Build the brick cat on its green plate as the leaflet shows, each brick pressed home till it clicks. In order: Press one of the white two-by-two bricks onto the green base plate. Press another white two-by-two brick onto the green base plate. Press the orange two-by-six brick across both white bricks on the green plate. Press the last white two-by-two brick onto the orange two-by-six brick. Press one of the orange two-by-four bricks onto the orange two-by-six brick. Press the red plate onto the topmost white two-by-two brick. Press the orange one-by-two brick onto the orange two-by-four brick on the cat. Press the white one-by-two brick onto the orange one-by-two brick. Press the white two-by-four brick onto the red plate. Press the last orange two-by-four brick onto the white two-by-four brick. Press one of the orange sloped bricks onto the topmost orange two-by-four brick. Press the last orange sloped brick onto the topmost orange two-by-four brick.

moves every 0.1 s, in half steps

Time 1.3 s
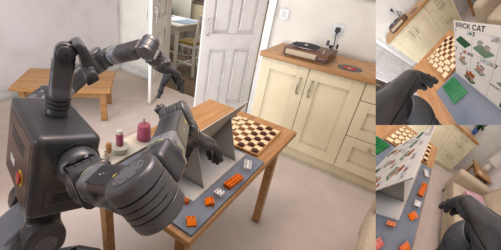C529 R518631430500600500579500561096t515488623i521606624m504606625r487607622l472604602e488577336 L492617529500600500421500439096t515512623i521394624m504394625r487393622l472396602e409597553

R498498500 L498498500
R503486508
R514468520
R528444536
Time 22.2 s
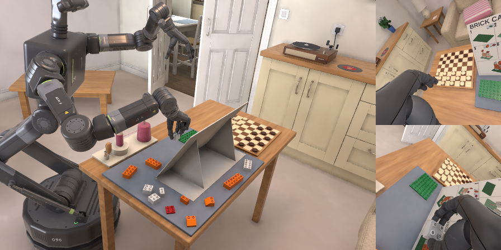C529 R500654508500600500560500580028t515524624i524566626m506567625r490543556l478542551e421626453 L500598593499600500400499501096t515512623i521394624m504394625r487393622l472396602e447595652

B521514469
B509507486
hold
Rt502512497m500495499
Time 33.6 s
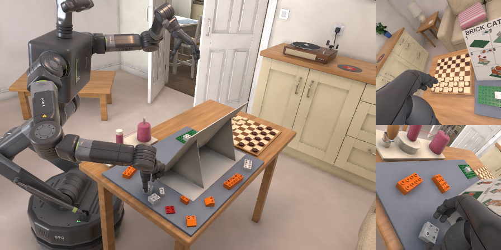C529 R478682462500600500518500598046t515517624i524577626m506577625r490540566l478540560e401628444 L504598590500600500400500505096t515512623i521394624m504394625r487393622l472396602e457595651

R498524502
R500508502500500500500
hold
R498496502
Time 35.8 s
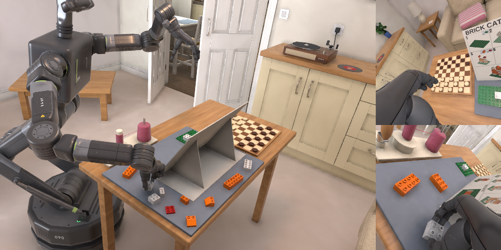C529 R478679462500600500525500597028t515524624i524565626m507567625r490540561l479540556e400627443 L504598590500600500400500505096t515512623i521394624m504394625r487393622l472396602e457595651

R496404530500532500500r500500497l500500498
R510426560500524500500e491474489
R528458590500516500500r500501497l500500498
R542480608500508500500
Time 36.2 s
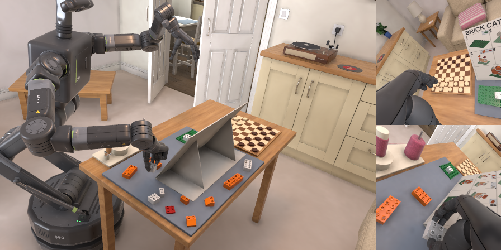C529 R481667475499600500540500592028t515524624i524565626m507567625r490540558l479540554e397622441 L504598590500600500400500505096t515512623i521394624m504394625r487393622l472396602e457595651

R546486611500506500500r500501498l500501498
R544488609500504500500
R544490609500504498500
R544492611500504498500r500501499l500501499
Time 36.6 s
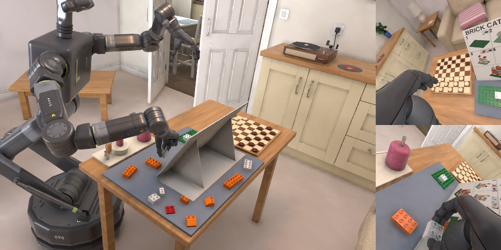C529 R490665496500600500543500590028t515524624i524565626m507567625r490541557l478541552e409627448 L504598590500600500400500505096t515512623i521394624m504394625r487393622l472396602e457595651

R546492607500504498500
R546492607500506500500
R548494607500506500500r499502499l500501499e569508559
R548496609500506500500e568504563
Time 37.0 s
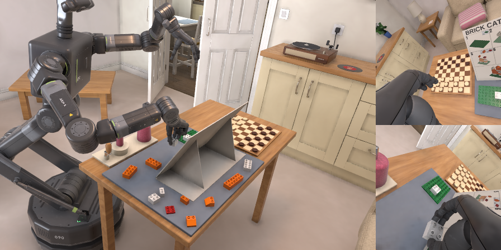C529 R500664517499600500546501589028t515524624i524565626m507567625r490543556l478542551e422631458 L504598590500600500400500505096t515512623i521394624m504394625r487393622l472396602e457595651

R548498607500506498500
R548500609500508498500
R548502607500510498500
R549508603500512498500
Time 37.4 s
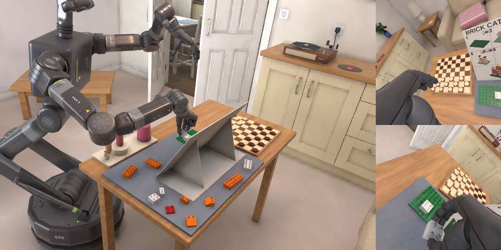C529 R510665538499600500551500586028t515524624i524565626m507567625r490543556l478542551e435631473 L504598590500600500400500505096t515512623i521394624m504394625r487393622l472396602e457595651

R551512604500514498500
R551522602500518498500
R553530600500520498500
R550544593500522500500
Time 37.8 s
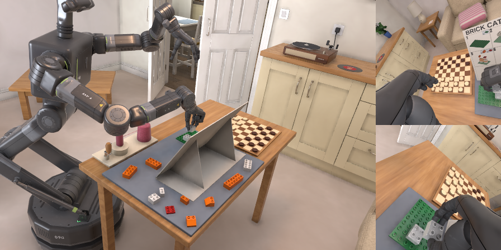C529 R520670558499600500561500580028t515524624i524565626m507567625r490543556l478542551e444632490 L504598590500600500400500505096t515512623i521394624m504394625r487393622l472396602e457595651

R547550585500520498500
R534552561498516498500
R520546535498510498500
R507526511
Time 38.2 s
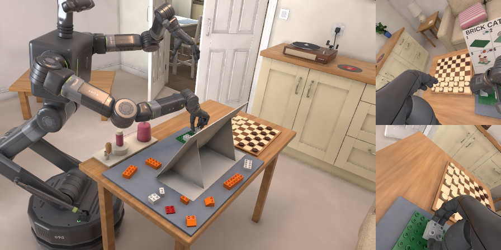C529 R526679568499600499568501574028t515524624i524565626m507567625r490543556l478542551e447632506 L504598590500600500400500505096t515512623i521394624m504394625r487393622l472396602e457595651

R500510502
hold
hold
hold
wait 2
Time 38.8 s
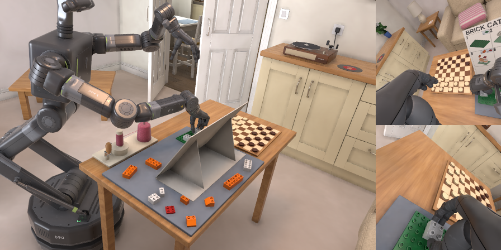C529 R527681569500600499568501573028t515524624i524565626m507567625r490543556l478542551e447633507 L504598590500600500400500505096t515512623i521394624m504394625r487393622l472396602e457595651

R497498496
hold
hold
hold
R498504502506504503500t503514497i498490497m499494498r500500501
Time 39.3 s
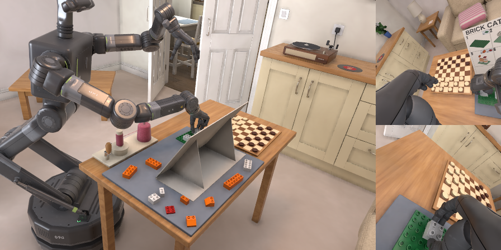C529 R527681568500600499568501573028t515524624i524565626m507567625r490543556l478542551e447633506 L504598590500600500400500505096t515512623i521394624m504394625r487393622l472396602e457595651

R497508504508506503500t503524493i498485495m499490496r500499501l501499501
R498512502506506503500t504529491i497482494m499487495
R498510502t504530490
R498508500r500501499
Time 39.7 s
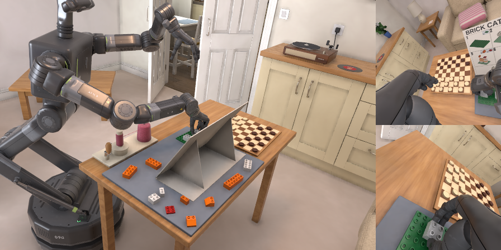C529 R526683569498600503570499571026t515524624i523564625m506565624r490542557l478541552e446635507 L504598590500600500400500505096t515512623i521394624m504394625r487393622l472396602e457595651

Rm499489496l500501499
Rt503530490
hold
hold
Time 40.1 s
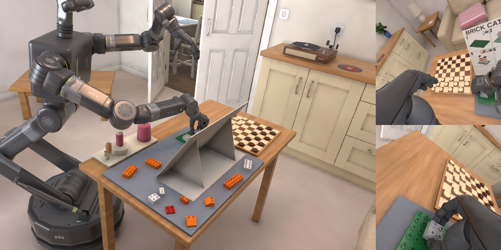C529 R526683569498600503570499571026t515524624i523565625m506565625r490543556l478542551e446635507 L504598590500600500400500505096t515512623i521394624m504394625r487393622l472396602e457595651

R498506498
R498514498
R498520498
R498524498500500500500
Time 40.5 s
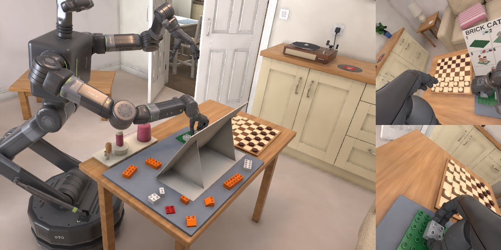C529 R526684569499600503570499571026t515524624i523564625m505565625r490543556l478542551e446635508 L504598590500600500400500505096t515512623i521394624m504394625r487393622l472396602e457595651

hold
hold
R498512498
R498506498e501496496
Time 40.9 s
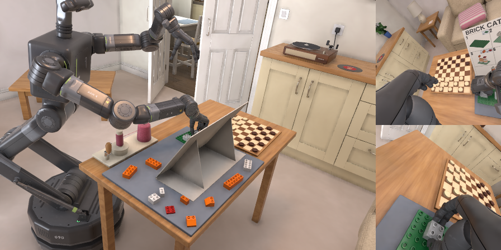C529 R527684569499600504570498571026t515524624i523564625m505565624r490543556l478542551e446635508 L504598590500600500400500505096t515512623i521394624m504394625r487393622l472396602e457595651

hold
R496506497
R496506497
hold
hold
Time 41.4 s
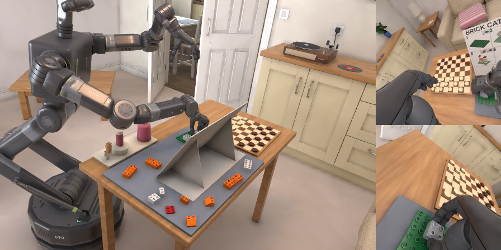C529 R527684569498600503570499571026t515524624i523564625m505565625r490543556l478542551e446634507 L504598590500600500400500505096t515512623i521394624m504394625r487393622l472396602e457595651

R496502497t501515496i499491497m500495498
R496500497t501500500i500499500m500499500
R496498497t500499500i500501500m500501500
R496496497t500498500i500501500m500501500
Rt500499500i500502500m500502500
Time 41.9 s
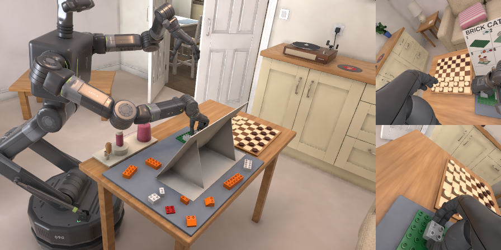C529 R527684569498600503570499571030t515521624i523566626m506567625r490543556l478542551e446634507 L504598590500600500400500505096t515512623i521394624m504394625r487393622l472396602e457595651

R498494500t500498500i500503500m500503500
R498488500t500493500i500510500m500509500r500498504l501498503
R496478499t500494500i500510500m500509500r500499503l500499503 L496498503
R489462494t500497500r500498507l500499503 L487502521500504500500e487494535
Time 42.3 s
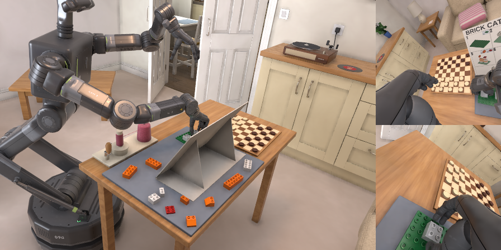C529 R526683569498600503570499571043t515516624i523574626m506574625r490542558l478541553e446634506 L504598590500600500400500505096t515512623i521394624m504394625r487393622l472396602e457595651

R479446489500498500500m501503500r500500504l501497504 L474506545500510500500e473486569
R463432477500496500500r500500504l501498505 L460508571500516498500e454482603
R446426467500494500500r500500502 L452512588500518500500e441490613
R433426459498492500500r500500502l500501503 L449514596500516500500e436506606
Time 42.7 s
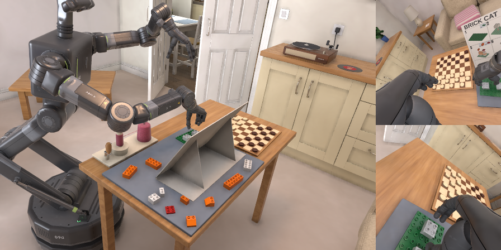C529 R522673566499600503569499572047t515516624i523577626m506577625r490542563l479539557e445632496 L499600600501600500401500512096t515512623i521394624m504394625r487393622l472396602e449593669

R427426454498490500500 L449514598500512500500e431520598
R424434452500490500500r500499501 L449516596500508500500e430528586
R424436450500492500500r500499501 L450514592500504502500e425522581
R422438451500492502500 L458510575500504502500
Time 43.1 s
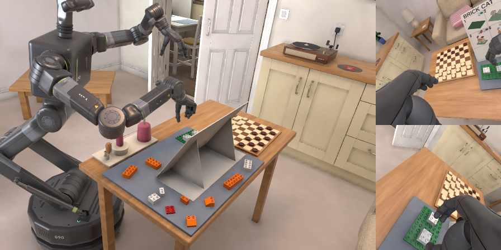C529 R506658556500600502565499576046t515516624i523577626m507577625r490541565l478539559e440631481 L488604622500600500402500520096t515512623i521394624m504394625r487393622l472396602e435597687

R422436451500492502500r500499501 L471504553
R420438451500490502500 L484502526
R420442449498490502500r500500501
R420442449498484500500
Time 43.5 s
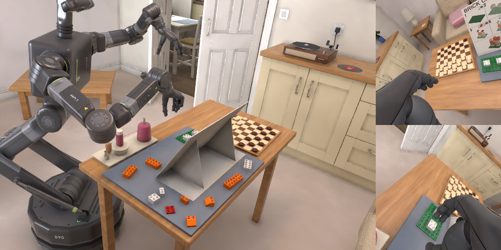C529 R493647548499600502561499580046t515516624i523577626m507577625r490540566l478539559e434627469 L485605629500600500402500521096t515512623i521394624m504394625r487393622l472396602e428598692

R424444452498480500500 L498498498
R435452461498480500500
R453464472498486500500
R476480485500492502500
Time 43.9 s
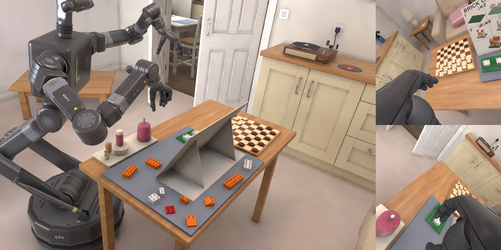C529 R478637539501600500550500586046t515516624i523577626m507577625r490540566l478540559e428624460 L484605629500600500402500521096t515512623i521394624m504394625r487393622l472396602e428598692

R491490495
hold
R498498500500500500500
hold
hold
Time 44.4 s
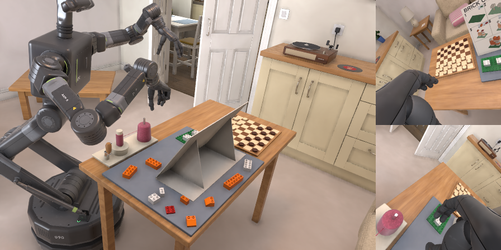C529 R477636538500600500549500587046t515516624i523577626m507577625r490540566l478540559e428623460 L485605629500600500402500521096t515512623i521394624m504394625r487393622l472396602e428598692

hold
L496496499
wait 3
B498499503
B494496511
L496496497 B486491524
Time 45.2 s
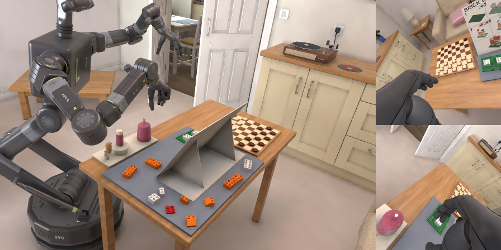C529 R477636539500600500548500588046t515516624i523577626m507577625r490540566l478540559e428623460 L483605630500600500402500520096t515512623i521394624m504394625r487393622l472396602e426598693

B479486537
L491494495500502498500 B472482549
B467478559
B462475566
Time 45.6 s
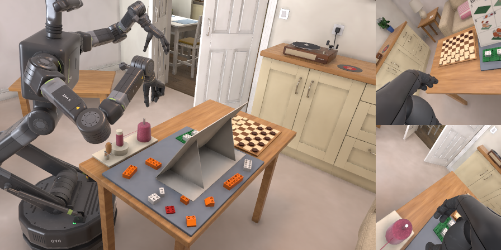C529 R469636548500600500536500593046t515516624i523577626m507577625r490540566l478540559e431623463 L463604638500600500400500508096t515512623i521394624m504394625r487393622l472396602e398598693

B459472573
B457470577
B455469580
B455469581
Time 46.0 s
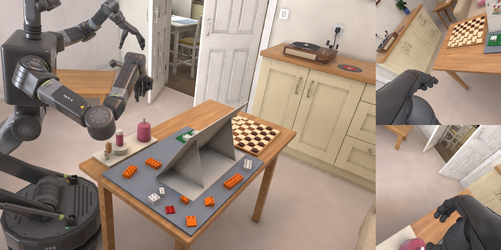C529 R454636559500600500515500599046t515516624i523577626m507577625r490540566l478540559e436623468 L429604646500600500401500486096t515512623i521394624m504394625r487393622l472396602e353598686

L498496498 B456470579
B459472573
B462474568
B468478559
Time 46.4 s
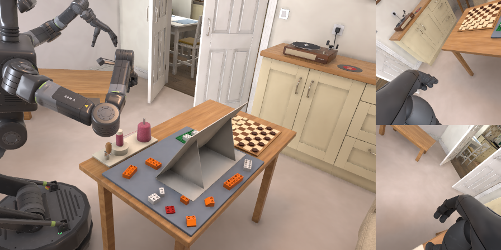C529 R437636567500600500493500600046t515516624i523577626m507577625r490540566l478540559e439623475 L393604647500600500406500465096t515512623i521394624m504394625r487393622l472396602e311598669

B473482549
B478486537
B485490526
B492495513
